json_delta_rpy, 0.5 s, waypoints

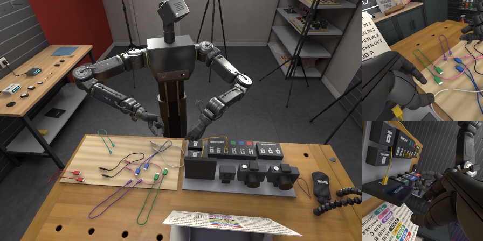R 531 -132 235, 86 21 -47, -22 97 2, 9, tips 13 24 104, 13 54 105, 5 37 63, -9 33 55, -18 32 50. L 551 2 203, -29 -41 -86, -81 59 -1, 10, tips 12 -24 105, 13 -55 105, 5 -36 62, -9 -33 56, -18 -33 50. Base. Camera 1209 -116 925, -73 10 -68, 17 99 -4

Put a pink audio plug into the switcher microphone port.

{"right": {"position": {"x": 0.1, "y": -0.1, "z": 0.1}, "thumb": {"thumb_x": -0.2, "thumb_y": -0.5, "thumb_z": -0.5}, "index": {"index_x": -0.2, "index_y": 0.4, "index_z": 0.0}, "middle": {"middle_x": 0.0, "middle_y": 0.0, "middle_z": 0.1}, "ring": {"ring_x": -0.1, "ring_y": 0.0, "ring_z": 0.1}, "little": {"little_x": 0.5, "little_y": 0.0, "little_z": -0.2}}, "left": {"position": {"x": 0.1, "y": 0.0, "z": 0.0}, "rotation": {"roll": 0.0, "pitch": 0.0, "yaw": -0.1}, "grip": 0.74, "thumb": {"thumb_x": 0.9, "thumb_y": 34.2, "thumb_z": -1.2}, "index": {"index_x": 0.4, "index_y": -32.6, "index_z": -1.0}, "middle": {"middle_x": 0.0, "middle_y": 0.4, "middle_z": -0.4}, "little": {"little_x": 0.4, "little_y": 0.0, "little_z": -0.1}}}
